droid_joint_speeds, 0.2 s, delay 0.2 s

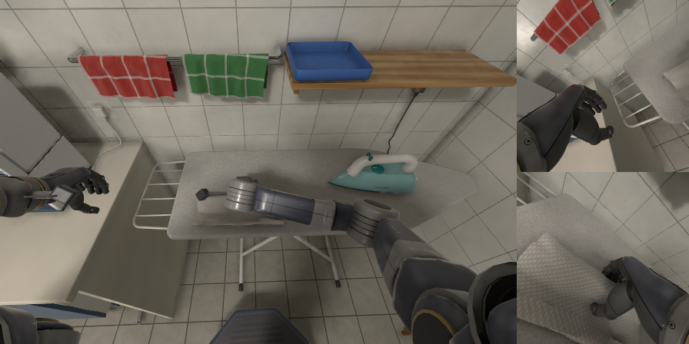R joints 11 50 -83 89 13 -86 77, 488 27 895, 1 0 -100, 100 -5 1, 54, tips 15 12 124, 21 80 125, 4 82 125, -12 82 121, -27 83 111. L joints 100 70 -77 121 67 -70 16, 408 371 1062, 8 -1 -100, -100 0 -8, 37, tips 15 -21 124, 21 -73 125, 4 -73 125, -13 -73 122, -28 -74 109. Torso joints 638. Base. Camera 110 -3 1494, 64 -4 -77, -7 -100 0

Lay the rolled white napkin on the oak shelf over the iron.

[0.00, 0.00, 0.00, 0.00, 0.00, 0.00, 0.00, 0.65, 0.000, 0.009, 0.000, 0.000, -0.013, 0.000, 0.000, -0.015, 0.000, 0.000, -0.014, 0.000, -0.004, 0.021, -0.001, 0.00, 0.00, 0.00, 0.00, 0.00, 0.00, 0.00, 0.62, 0.000, 0.000, 0.000, 0.000, 0.000, 0.000, 0.000, 0.000, 0.000, 0.000, 0.000, 0.000, 0.000, 0.000, 0.000, 0.000, 0.000, 0.000, 0.00]
